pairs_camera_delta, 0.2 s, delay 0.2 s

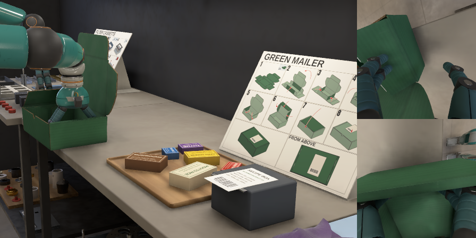R -296 52 1371, -1 97 23, -90 9 -43, 73, tips 0 -44 145, 12 46 146, -12 46 146. L -421 -82 1568, 24 97 -8, -14 11 98, 103, tips 0 61 147, 12 -61 147, -12 -56 148. Base. Camera 385, 1 -97 -23

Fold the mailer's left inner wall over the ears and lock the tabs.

R: position x=+1 y=+9 z=+1 rotation rx=-0.2 ry=+0.2 rz=-0.1 grip=+1 thumb thumb_x=+0 thumb_y=-2 thumb_z=+0 index index_x=+0 index_y=-1 index_z=+1 middle middle_x=+0 middle_y=-1 middle_z=+1 | L: position x=+1 y=+2 z=-1 rotation rx=+0.1 ry=+0.0 rz=+0.0 grip=+23 thumb thumb_x=+0 thumb_y=+14 thumb_z=-1 index index_x=+0 index_y=-13 index_z=-1 middle middle_x=+0 middle_y=-21 middle_z=-2 | base forward=+0 left=+0 turn_left=+0.0
